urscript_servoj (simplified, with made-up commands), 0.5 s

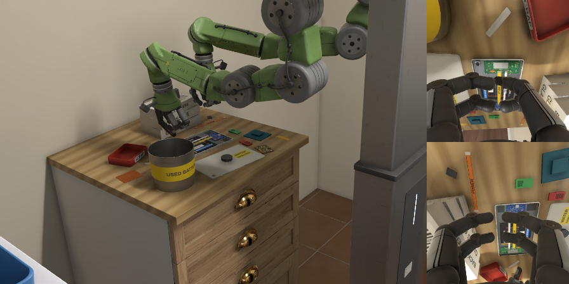R joints -24 16 57 29 49 -130 -101, 556 19 993, -3 2 -100, -99 15 4, 11, tips 18 -13 131, 18 14 131, -18 14 130, -18 -13 130. L joints 6 -8 71 42 58 -135 -142, 522 215 971, -2 -13 -99, 99 -14 0, 0, tips 0 0 147, 18 -11 108, -18 -11 108, -18 11 108. Torso joints 806. Base. Camera -632 1231 1628, 63 -65 -41, -74 -67 -6
right: servoj([-0.4109, 0.2875, 0.9955, 0.4991, 0.8526, -2.2619, -1.7596])
right: rq_move(233)
right: set_thumb([0.018, -0.013, 0.131])
right: set_index([0.018, 0.014, 0.131])
right: set_middle([-0.018, 0.014, 0.130])
right: set_ring([-0.018, -0.013, 0.130])
left: servoj([0.1132, -0.1448, 1.2379, 0.7303, 1.0149, -2.3539, -2.4787])
left: rq_move(255)
left: set_thumb([0.000, 0.000, 0.147])
left: set_index([0.018, -0.011, 0.108])
left: set_middle([-0.018, -0.011, 0.108])
left: set_ring([-0.018, 0.011, 0.108])
set_torso([0.806])
set_base([0.000, 0.000, 0.0000])

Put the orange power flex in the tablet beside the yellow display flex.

right: servoj([-0.2255, 0.3255, 0.8600, 0.5553, 0.7680, -2.1505, -1.9980])
right: set_thumb([0.018, -0.014, 0.131])
right: set_index([0.018, 0.013, 0.131])
right: set_ring([-0.018, -0.014, 0.130])
left: set_index([0.018, -0.012, 0.109])
left: set_middle([-0.018, -0.011, 0.109])
set_base([0.000, 0.000, 0.0001])
